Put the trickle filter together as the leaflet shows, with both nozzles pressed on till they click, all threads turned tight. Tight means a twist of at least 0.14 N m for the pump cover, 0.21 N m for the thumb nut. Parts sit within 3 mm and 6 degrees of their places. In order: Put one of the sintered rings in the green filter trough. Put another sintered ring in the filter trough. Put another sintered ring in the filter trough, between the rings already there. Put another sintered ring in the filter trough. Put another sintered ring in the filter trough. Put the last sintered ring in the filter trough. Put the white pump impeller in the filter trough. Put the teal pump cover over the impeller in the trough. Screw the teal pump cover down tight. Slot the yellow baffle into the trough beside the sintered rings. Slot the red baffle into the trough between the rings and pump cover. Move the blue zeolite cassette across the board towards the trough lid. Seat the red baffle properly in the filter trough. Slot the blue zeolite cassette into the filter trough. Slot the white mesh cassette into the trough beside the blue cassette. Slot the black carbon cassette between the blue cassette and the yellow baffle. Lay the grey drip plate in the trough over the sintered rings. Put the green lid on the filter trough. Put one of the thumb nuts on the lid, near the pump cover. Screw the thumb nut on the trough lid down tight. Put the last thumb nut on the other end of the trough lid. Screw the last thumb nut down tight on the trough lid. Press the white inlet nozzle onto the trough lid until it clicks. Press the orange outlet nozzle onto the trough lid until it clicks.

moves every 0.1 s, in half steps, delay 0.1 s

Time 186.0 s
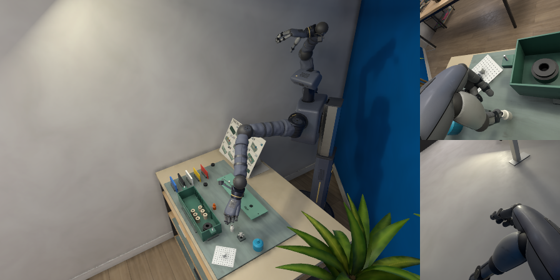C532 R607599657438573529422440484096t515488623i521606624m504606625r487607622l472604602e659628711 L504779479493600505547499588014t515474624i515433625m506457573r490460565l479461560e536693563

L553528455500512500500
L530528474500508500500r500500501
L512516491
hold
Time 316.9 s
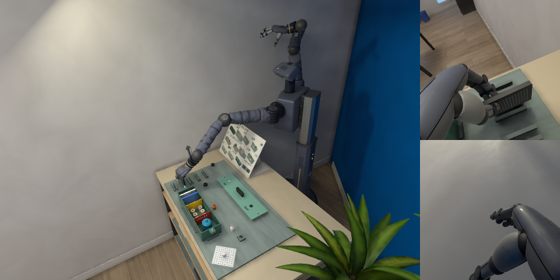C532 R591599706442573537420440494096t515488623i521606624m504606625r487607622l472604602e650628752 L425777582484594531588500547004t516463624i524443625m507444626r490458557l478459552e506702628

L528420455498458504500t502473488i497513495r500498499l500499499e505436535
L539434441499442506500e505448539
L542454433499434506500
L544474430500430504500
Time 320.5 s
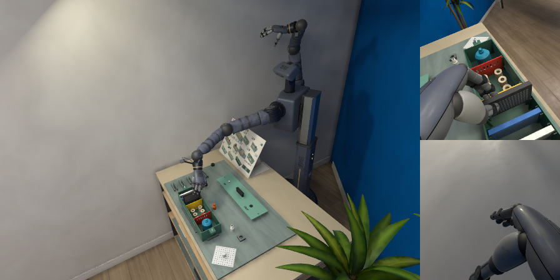C532 R592599706442573537420440494096t515488623i521606624m504606625r487607622l472604602e650628752 L450774536468593480458505591004t515462624i523443625m507444626r490457556l478458551e507723630

L496522498502500496500
L498530499
L498534499
L498534499
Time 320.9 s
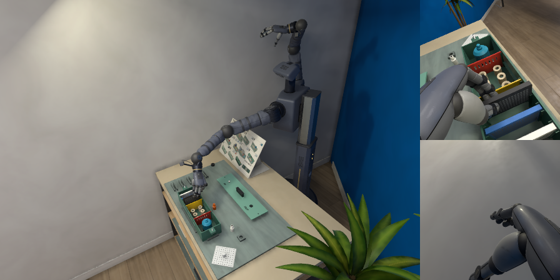C532 R592599706442573537420440494096t515488623i521606624m504606625r487607622l472604602e650628752 L450780536470593481458505591004t515462624i523443625m507444626r490457556l478458551e509727627

L500530500
L500518500
Li498513494
hold
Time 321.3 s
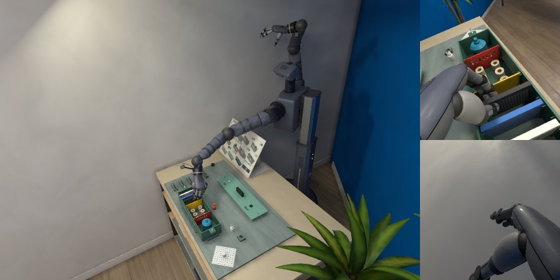C532 R592599706442573537420440494096t515488623i521606624m504606625r487607622l472604602e650628752 L450784536469593481458505591004t515462624i523443625m507444626r490457556l478458551e509729626

Lt501474489
Lt500480492i498510496m499511494
Lt500493498i499503499m500504498
L500498500t500501500i500499500m500499500
Lt500502500i500498500m500498500
L499498502t500503500i500497500m500497500
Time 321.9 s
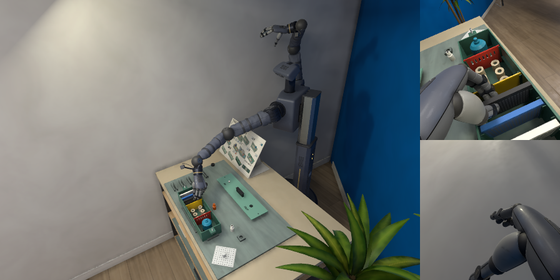C532 R592599706442573537420440494096t515488623i521606624m504606625r487607622l472604602e650628752 L450784536469593481458505591007t515464624i523442625m507443626r490457556l478458551e509729626

L499484502i500497500m500497500e495484507
L501468503502504501500
L506452507503522503500t500501500i501500500m500498500r500501502l500501501
L511444509502542505500r500502506l501502505
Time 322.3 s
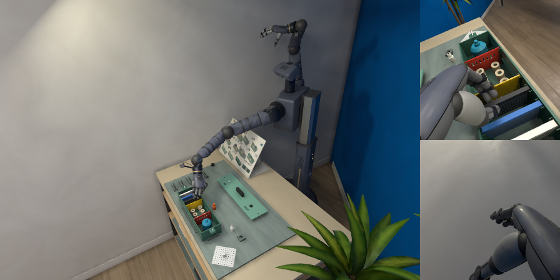C532 R591599706442573537420440494096t515488623i521606624m504606625r487607622l472604602e650628752 L449780536469593482459504591013t515467624i523439625m507439626r490457556l478458551e508726628

L514450513502548505500r500502504l500502504e483394534
Re501498503 L514464513501546503500r500502507l501502506e491380505
L513474510501546503500e503380477
L511480509501544503500i500499501r500501504l501500504e515386456
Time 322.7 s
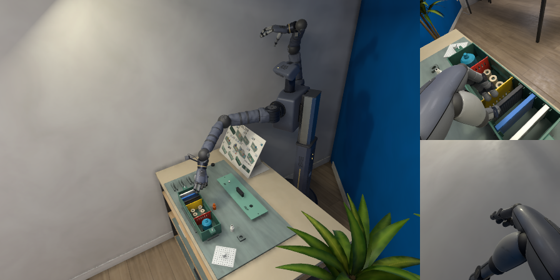C532 R592599706442573537420440494096t515488623i521606624m504606625r487607622l472604602e650627753 L451770539462592494489502599013t515467624i524439625m507438626r490459561l478461556e505706634

L511482509501542503500r500500502l500500502e520408450
L510484511503540503500e514454469
L509484508501536503500e506486487
L503484508501530503500e503496493
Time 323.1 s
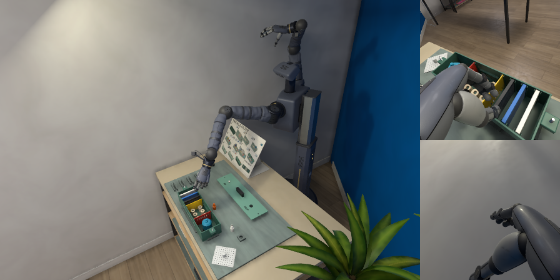C532 R592599706442573537420440494096t515488623i521606624m504606625r487607622l472604602e650628752 L454767541459591508519500598014t515467624i524438626m507438626r490460566l478461559e508688626

L502492505499518502500
L502498501
L500500500500502500500
hold
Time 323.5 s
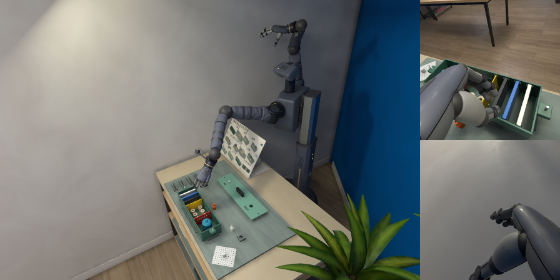C532 R592599706442573537420440494096t515488623i521606624m504606625r487607622l472604602e650628752 L454765543460591514533500594014t515467624i524438626m507438626r490460566l478461559e509687625

B499500499
B494500494
B485500485
B475501474
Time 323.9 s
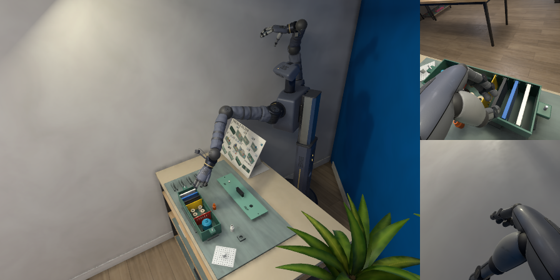C532 R592599706443573537420440495096t515488623i521606624m504606625r487607622l472604602e651628751 L454765543460591514534500594014t515467624i524438626m507438626r490460566l478461559e509687625

L504496500 B465501464
B456502456
L504498499 B448502448
B442503441
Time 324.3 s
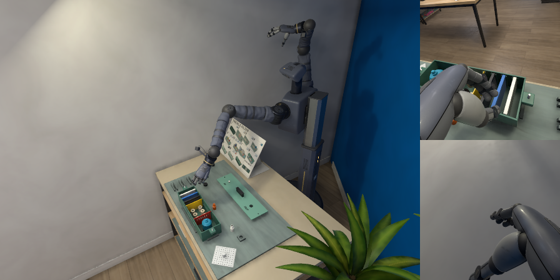C532 R609599700447573543420440504096t515488623i521606624m504606625r487607622l472604602e676628735 L452765555462591519545500589014t515467624i524438626m507438626r490460566l478461559e518687630

R503500497 L500500500 B437504437
B433504433
B431504432
B431504431
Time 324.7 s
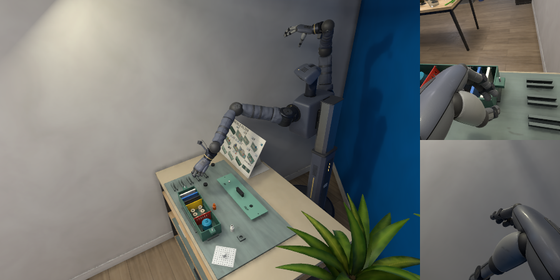C532 R631599688455573552422440518096t515488623i521606624m504606625r487607622l472604602e700628715 L452765572466591525559500581014t515467624i524438626m507438626r490460566l478461559e528687634

B432505431
B434504434
B439504440
B444503446
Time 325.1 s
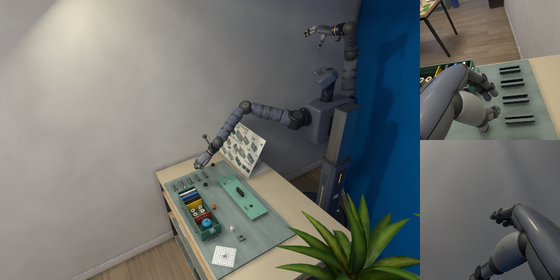C532 R658599665468573560428440535096t515488623i521606624m504606625r487607622l472604602e733628673 L457764593472590532576500565014t515467624i524438626m507438626r490460566l478461559e547687637

R496500503 B451503452
L498502500 B459502461
L498502500 B469502469
L498502500 B478501479
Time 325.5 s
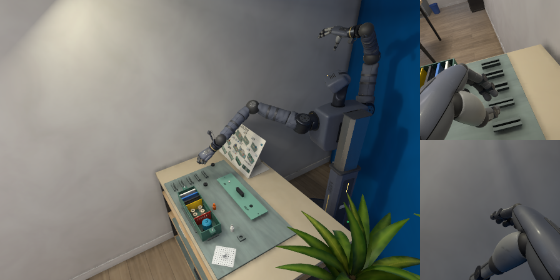C532 R670599650476573564433440543096t515488623i521606624m504606625r487607622l472604602e744628652 L462764604476590536583500555014t515467624i524438626m507438626r490460566l478461559e555687637

B488501489
R496500507 L498502501 B497501500
B501501509
B501501520
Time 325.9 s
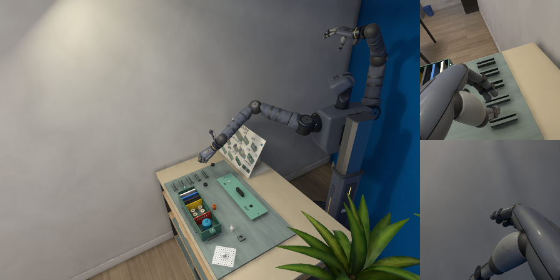C532 R674599644478573565435440546096t515488623i521606624m504606625r487607622l472604602e747628644 L464764605478590536585500552014t515467624i524438626m507438626r490460566l478461559e558687635

L500500500 B500501531
L502498491 B500501543
R500500492 B500501553
B500501562
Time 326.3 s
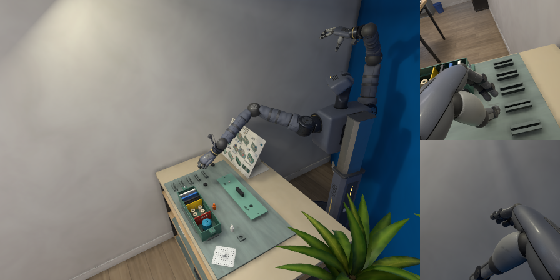C532 R669599644473573563431440540096t515488623i521606624m504606625r487607622l472604602e742628649 L463765586475591534580500559014t515467624i524438626m507438626r490460566l478461559e554687624

B500501568
L500500498 B499501574
B499501578
B500501580
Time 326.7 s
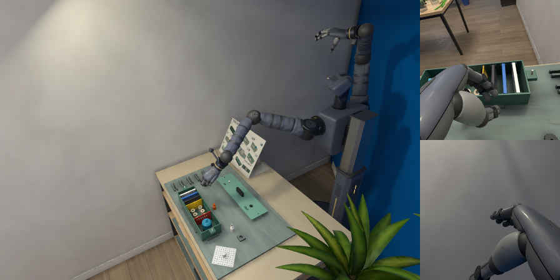C532 R658599640461573556424440526096t515488623i521606624m504606625r487607622l472604602e730628659 L469765541468591528567500574014t515467624i524438626m507438626r490460566l478461559e551687596

B500501580
B499501579
B499501576
B499501572
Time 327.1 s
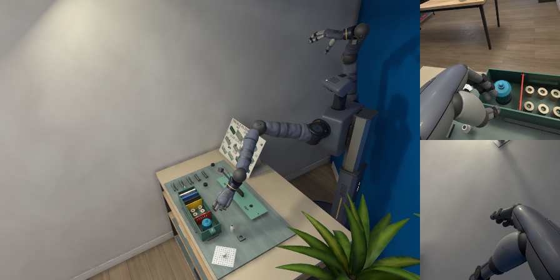C532 R648599631449573545420440507096t515488623i521606624m504606625r487607622l472604602e713628667 L487765491463591520548500588014t515467624i524438626m507438626r490460566l478461559e553687564

B499501565
B499501557
L499498502 B500501548
L498498504 B500501537
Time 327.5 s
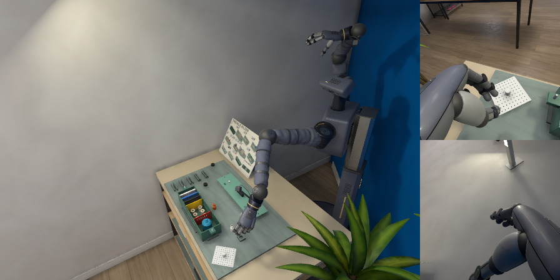C532 R640599622440573533421440490096t515488623i521606624m504606625r487607622l472604602e694628671 L513765450459590512528500596014t515467624i524438626m507438626r490460566l478461559e563687534

B499501526
L498500503 B499501515
L498500503 B502501506
L498498503 B513501501
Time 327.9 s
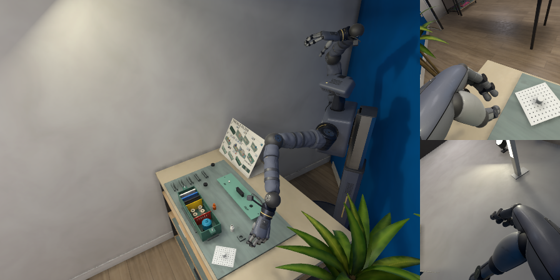C532 R638599619438573529422440484096t515488623i521606624m504606625r487607622l472604602e690628672 L523765439458590509521500598014t515467624i524438626m507438626r490460566l478461559e566687528

R497500505 B528501497
B539501491
L487504509 B540500486
B530500487
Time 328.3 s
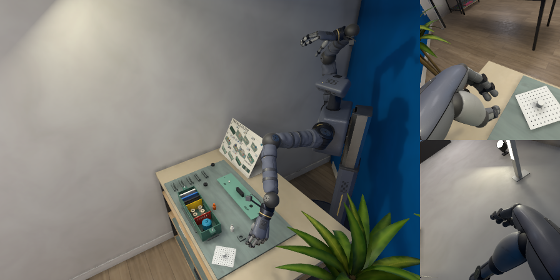C532 R631598622437573528422439482096t515488623i521606624m504606625r487607622l472604602e680628677 L518764440458590508519500598014t515467624i524438626m507438626r490460566l478461559e559687530

L506498499
hold
hold
hold
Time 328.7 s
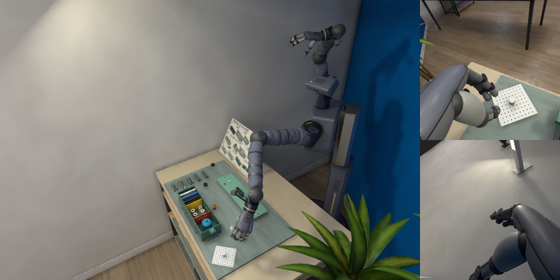C532 R623599629439573530421440485096t515488623i521606624m504606625r487607622l472604602e676628681 L506765450459591509522500598014t515467624i524438626m507438626r490460566l478461559e551688538

hold
hold
hold
hold
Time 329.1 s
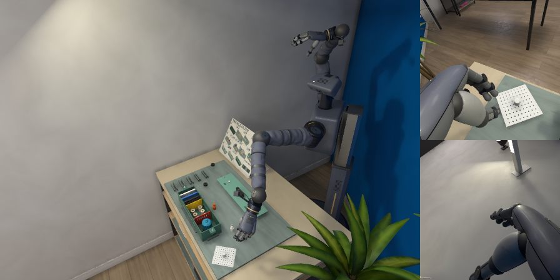C532 R622599628438573529421440484096t515488623i521606624m504606625r487607622l472604602e675628681 L507765449459591509521500598014t515467624i524438626m507438626r490460566l478461559e551688537

hold
hold
L482510499500496500500
L465526496500492500500t500504500i500497500m499497500
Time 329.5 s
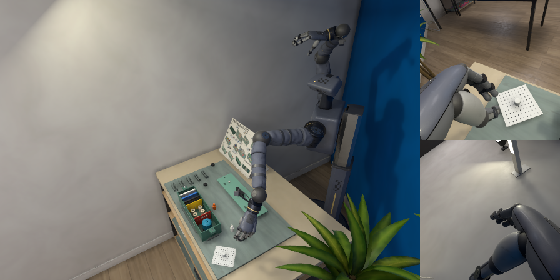C532 R624599628438573529422440484096t515488623i521606624m504606625r487607622l472604602e675628681 L508764448458590509521500598014t515467624i524438626m507438626r490460566l478461559e551687537

L451552492500488500500t500509500i500491500m499491500
L444572488500486500500
L443582487500486500500t500506500
L443580490500486500500
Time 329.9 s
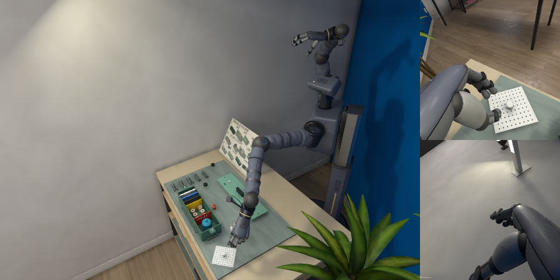C532 R623599628438573529422440484096t515488623i521606624m504606625r487607622l472604602e675628681 L498775447458591506513500599028t515474624i524431626m506431626r490460566l478461559e550697534

L456564492500488500500
L470544496500492500500
L488520497
hold
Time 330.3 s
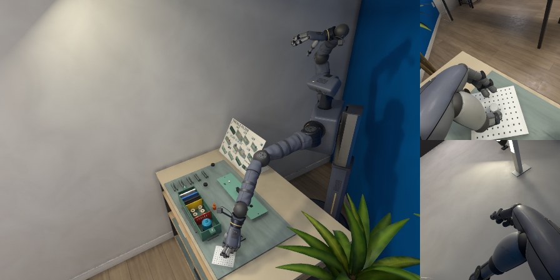C532 R623599628438573529422440484096t515488623i521606624m504606625r487607622l472604602e675628681 L488789445458591502506500600032t515477624i524429626m506429626r490460566l478461559e552719531

hold
L500498500500498500500
hold
hold
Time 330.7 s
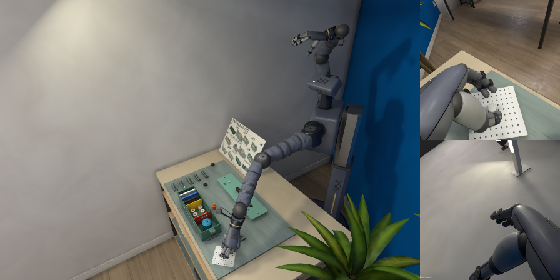C532 R623599628438573529422440484096t515488623i521606624m504606625r487607622l472604602e675628681 L489789445458591502505500600032t515477624i524429626m506429626r490460566l478461559e552719531

L500490500497512501500
L503484499496526502500
L505488499495534504500
L505498499494540503500e513478466
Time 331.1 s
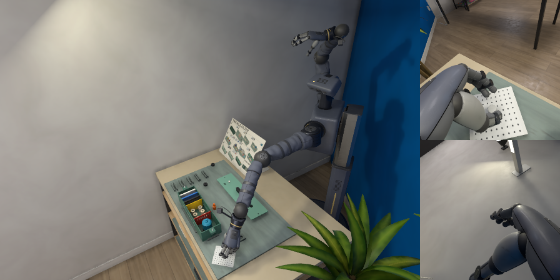C532 R623599628438573529422440484096t515488623i521606624m504606625r487607622l472604602e675628681 L488788445458591504513501599032t515477624i524429626m506429626r490460566l478461559e552715529

L504504498492544502500e513512475
L504506498492550502500e515534474
L504506498491552504500e521540468
L501504498492544505500e524540468
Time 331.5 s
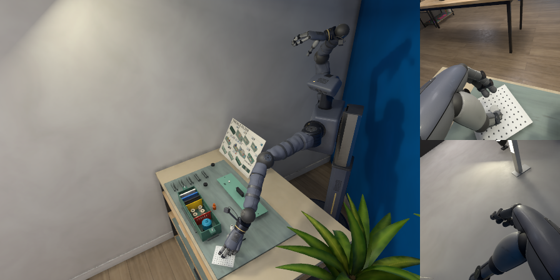C532 R623599628438573529422440484096t515488623i521606624m504606625r487607622l472604602e675628681 L489788445459590513543506590032t515477624i524429626m506429626r490460566l478461559e555715523

L503504499494530503500
L502502501497516501500
hold
hold
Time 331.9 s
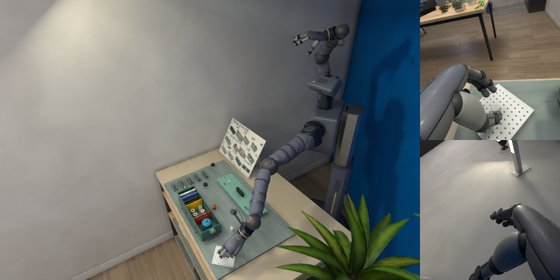C532 R623599628438573529422440484096t515488623i521606624m504606625r487607622l472604602e675628681 L490789444461590519563511577032t515477624i524429626m506429626r490460566l478461559e559720518

hold
L500512500e503522502
L501524498e509538501
L501528498e512536495
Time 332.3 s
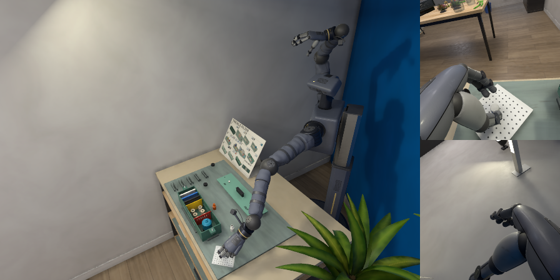C532 R623599628438573529422440484096t515488623i521606624m504606625r487607622l472604602e675628681 L490790445461590519563511577032t515477624i524429626m506429626r490460566l478461559e559722518

L500524500e510526494
L500522500e510524494
L500518500e510522494
L501510498
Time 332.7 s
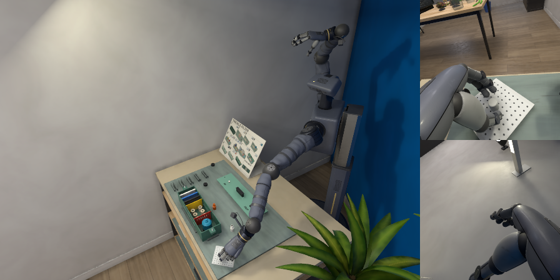C532 R623599628438573529422440484096t515488623i521606624m504606625r487607622l472604602e675628681 L490795444461590519563511577032t515477624i524429626m506429626r490460566l478461559e562729517

L500504500
hold
Lt500495500i500506500m500505500
Li500507500m500506500
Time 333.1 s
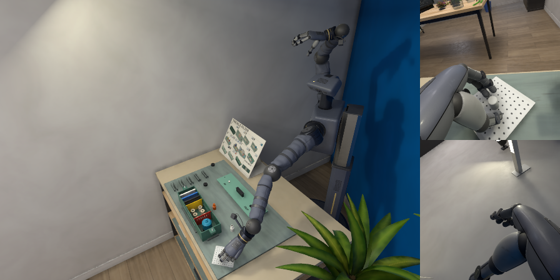C532 R623599628438573529422440484096t515488623i521606624m504606625r487607622l472604602e675628681 L490796444461590519563511577031t515476624i524431626m506430626r490460566l478461559e563730516

Lt500495500i500507500m500506500
Lt499495500i500507499m500506499
Lt499496500i500507499m500506499
Lt499496500i500506500m500506500
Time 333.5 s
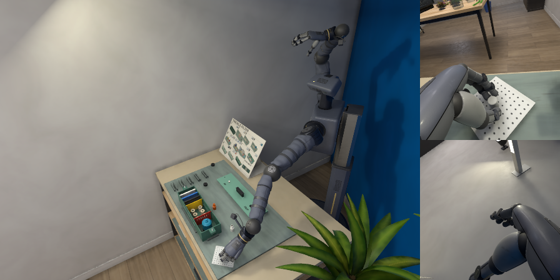C532 R623599628438573529422440484096t515488623i521606624m504606625r487607622l472604602e675628681 L490797444461590519563511577016t516470625i524440625m506438625r490460566l478461559e563730516

Lt499495500i500505500m500505500
Lt499500500i499500500m500505500
Lt500495499i499504499m500502499
Lt501487495i498508497m500505497r500500498l501499498
Lt502479493i498511496m500508496r500500497
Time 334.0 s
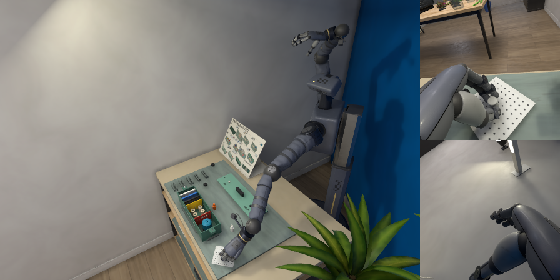C532 R623599628438573529422440484096t515488623i521606624m504606625r487607622l472604602e675628681 L490796444461590519563511577012t515469625i524442626m506442625r490460566l478461559e563730516

Lt502477492i498512496m499509496r500500497l501500497
L502498501t501485495i498508497m499506498r500500497l500500498
L500490500t501483494i498509496m500507497r500500497l500500498
L500480500t502485495i498506497m500506497r500500497l501500498
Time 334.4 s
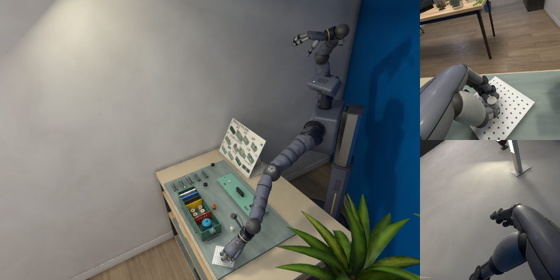C532 R623599628438573529422440484096t515488623i521606624m504606625r487607622l472604602e675628681 L490796444461590519563511577009t515467624i524444625m506442625r490460561l479460556e562730517

L500482500r500500497l501499498
Ll500499498
Li498508497m500507497r500499497l500500498
Lt502483494i498510497m500508497l500500498
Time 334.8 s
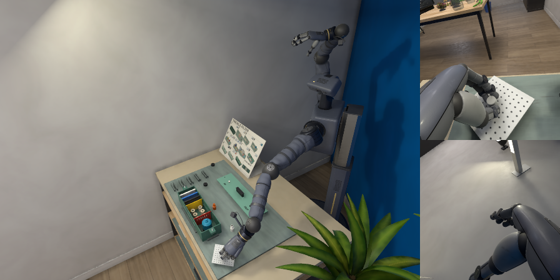C532 R623599628438573529422440484096t515488623i521606624m504606625r487607622l472604602e675628681 L490794444461590519563511577010t515467624i524443625m506442625r490460559l479460553e561728518

L500496500t502480493i498511496m500509496l500499498
L500474500r499499499
L500450504500498500500
L493424517500496500500r499498499l500499499
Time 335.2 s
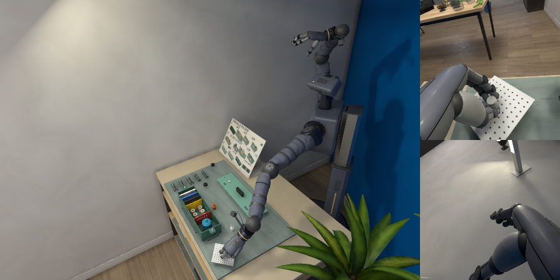C532 R623599628438573529422440484096t515488623i521606624m504606625r487607622l472604602e675628681 L490790444461590519563511577009t515467624i524444625m506442625r490459557l478459551e560727519

L484410535497492501500
L473416558496484500500
L460434579496478500500
L451458594495476501500
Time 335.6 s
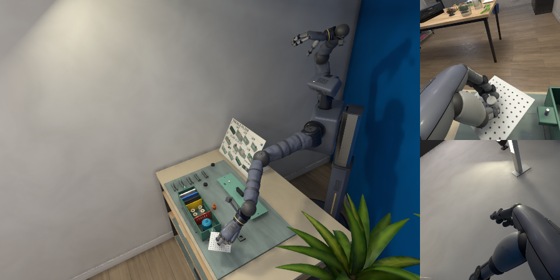C532 R623599628438573529422440484096t515488623i521606624m504606625r487607622l472604602e675628681 L485773453460590514556513582009t515467624i524444625m506442625r490457556l478458551e551717533

L450478600493474500500
L451492603494472499500
L451498603496472500500e495480602
L453500595495474501500e501482584
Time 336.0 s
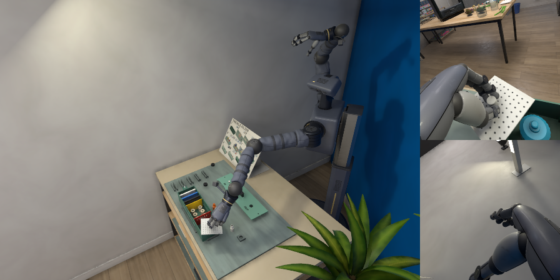C532 R623599628438573529422440484096t515488623i521606624m504606625r487607622l472604602e675628680 L474769476458591500537517591009t515467624i524444625m506442625r490457556l478458551e545712564

L456496586495476501500e504500568
L458496579496478500500e509534559
L459498578496478500500e518568555
L460502583496476500500e519584539
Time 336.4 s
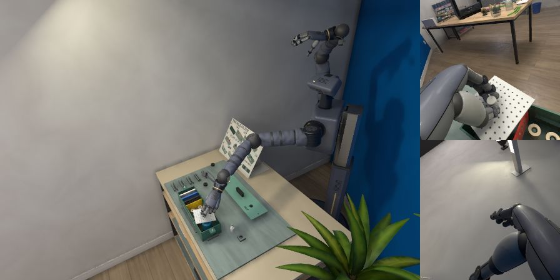C532 R623599628438573529422440484096t515488623i521606624m504606625r487607622l472604602e675627681 L465769492458590491523520595009t515467624i524444625m506442625r490457556l478458551e546714574

L457506588496476500500e518568520
L457512588495476501500e510548499
L467520567496480502500e504528486
L481524540497486501500
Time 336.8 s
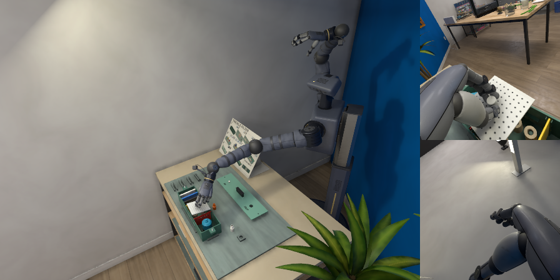C532 R623599628438573529422440484096t515488623i521606624m504606625r487607622l472604602e675628681 L456770510461590480507524597009t515467624i524444625m506442625r490457556l478458551e550728579

L491516515
hold
hold
hold
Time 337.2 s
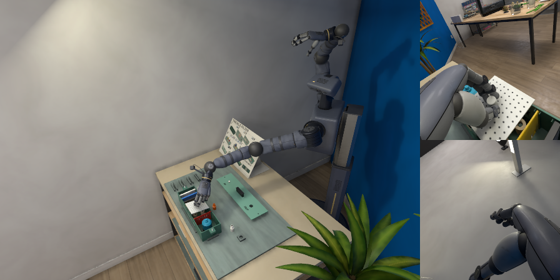C532 R623599628438573529422440484096t515488623i521606624m504606625r487607622l472604602e675628681 L455773513462590478503525597009t515467624i524444625m506442625r490457556l478458551e550731576

hold
hold
L501502498502498501500
L503506499
L503510499502498501500
